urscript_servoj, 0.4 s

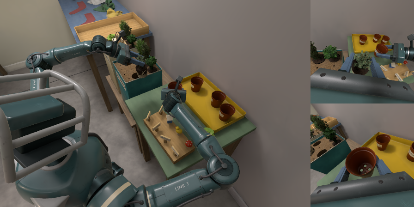R joints 97 35 -93 105 -131 47 59, 591 -20 139, 74 46 -50, 52 -86 -2, 66. L joints 121 57 -101 103 -77 44 8, 558 166 255, 64 -55 -54, -65 -76 1, 46. Torso joints 235. Base. Camera 61 -384 770, 48 46 -75, 65 -76 -5
servoj([1.6944, 0.6075, -1.6176, 1.8245, -2.2861, 0.8150, 1.0237]) # right
rq_move(101) # right
servoj([2.1193, 1.0002, -1.7640, 1.8031, -1.3418, 0.7709, 0.1464]) # left
rq_move(148) # left
set_torso([0.235])
set_base([0.000, 0.000, 0.0000])

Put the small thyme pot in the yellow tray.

servoj([1.6280, 0.4827, -1.6396, 1.5133, -2.3769, 0.7948, 1.0803]) # right
rq_move(113) # right
servoj([2.1786, 1.0233, -1.8753, 1.8546, -1.6992, 0.7963, 0.5853]) # left
rq_move(156) # left
set_torso([0.231])
